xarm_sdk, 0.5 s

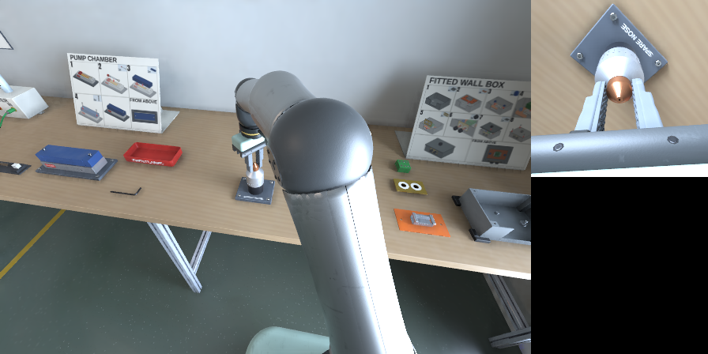R 511 282 121, 0 0 -100, -76 66 0, 25. Base. Head 10 46. Camera 12 163 594, 69 12 -72, 17 -99 0
arm.set_servo_cartesian([511.0, 282.5, 120.6, 180.0, -0.2, -131.0])
arm.set_gripper_position(193)
base.move(0.0, 0.0, 0.0)
head.move(9.6, 45.7)

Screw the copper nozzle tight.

arm.set_servo_cartesian([510.9, 282.5, 120.7, 180.2, 0.2, -133.1])
arm.set_gripper_position(309)
base.move(-0.1, 0.0, 0.0)
